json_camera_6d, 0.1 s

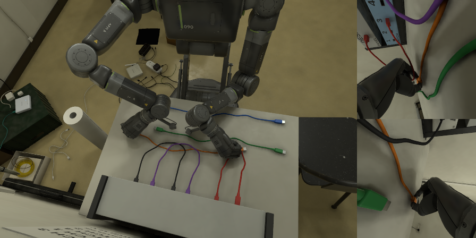R -215 42 958, -55 -2 84, -52 79 -32, 3, tips 15 33 124, 16 57 125, 6 45 63, -10 42 56, -22 42 51. L 236 121 876, 86 16 49, -8 -90 44, 2, tips 15 -34 124, 16 -58 125, 6 -44 71, -10 -40 63, -21 -39 57. Camera 1653, -9 -43 -90
{"right": {"position": [-0.215, 0.042, 0.958], "rotation": [0.657, 0.608, 0.445, -0.515, 0.793, -0.324], "gripper": 0.003, "thumb": [0.015, 0.033, 0.124], "index": [0.016, 0.057, 0.125], "middle": [0.006, 0.045, 0.063], "ring": [-0.010, 0.042, 0.056], "little": [-0.022, 0.042, 0.051]}, "left": {"position": [0.236, 0.121, 0.876], "rotation": [-0.510, 0.411, 0.756, -0.076, -0.897, 0.436], "gripper": 0.002, "thumb": [0.015, -0.034, 0.124], "index": [0.016, -0.058, 0.125], "middle": [0.006, -0.044, 0.071], "ring": [-0.010, -0.040, 0.063], "little": [-0.021, -0.039, 0.057]}}

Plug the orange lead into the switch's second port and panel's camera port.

{"right": {"position": [-0.215, 0.042, 0.958], "rotation": [0.658, 0.608, 0.444, -0.516, 0.794, -0.323], "gripper": 0.000, "thumb": [0.017, 0.047, 0.120], "index": [0.018, 0.045, 0.121], "middle": [0.006, 0.045, 0.063], "ring": [-0.010, 0.042, 0.056], "little": [-0.022, 0.042, 0.051]}, "left": {"position": [0.236, 0.121, 0.876], "rotation": [-0.510, 0.411, 0.756, -0.076, -0.897, 0.436], "gripper": 0.000, "thumb": [0.016, -0.047, 0.120], "index": [0.018, -0.044, 0.121], "middle": [0.006, -0.044, 0.068], "ring": [-0.010, -0.040, 0.061], "little": [-0.020, -0.040, 0.055]}}
